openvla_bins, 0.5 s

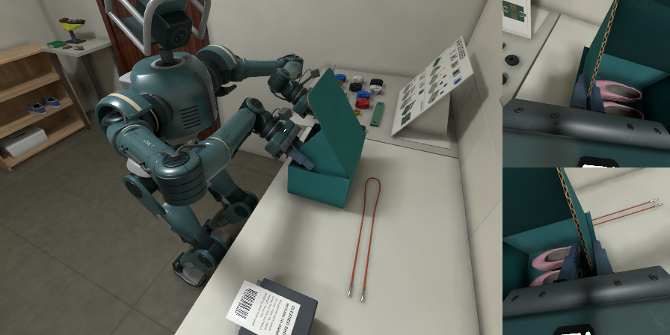R 161 -18 714, 78 62 1, -47 61 -64, 24. L 255 -150 854, 79 61 2, -42 57 -70, 2. Base. Camera 582, -4 -76 -64

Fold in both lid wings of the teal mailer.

79 100 117 131 67 122 57 128 128 128 128 128 128 7 128 128 128
